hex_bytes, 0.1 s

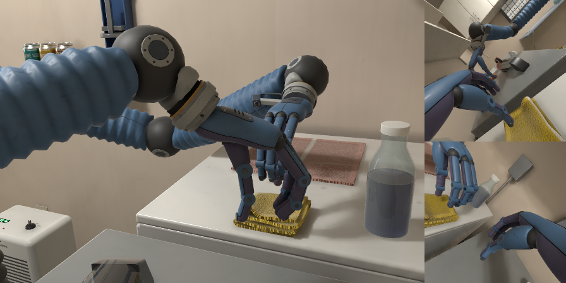R 51 254 484, 14 99 0, 99 -14 1, 35, tips 15 17 144, 23 67 142, 6 67 142, -10 68 137. L 92 280 648, -20 88 -44, 35 48 80, 63, tips 15 -2 143, 23 -81 142, 6 -80 142, -10 -81 137. Camera 371, -1 31 95, 100 5 0

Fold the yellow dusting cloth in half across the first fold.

8028057FD800800801B368008008008008008008008008008008008008328156F678D7A270C751800800800800800800800800800800800800
